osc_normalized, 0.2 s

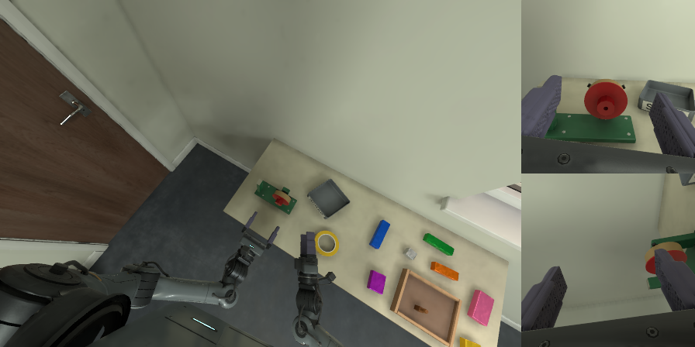R 333 -118 204, 95 32 0, 0 0 -100, 94. L 327 46 179, 99 -17 0, -17 -98 -14, 94. Base. Camera 213 22 983, 35 14 -93, 38 -92 0

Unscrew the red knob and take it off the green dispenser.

[0.000, -0.001, -0.137, 0.000, 0.000, 0.000, -1.00, 0.001, -0.001, -0.137, 0.000, 0.000, 0.000, -1.00, 0.000, 0.000, 0.000]
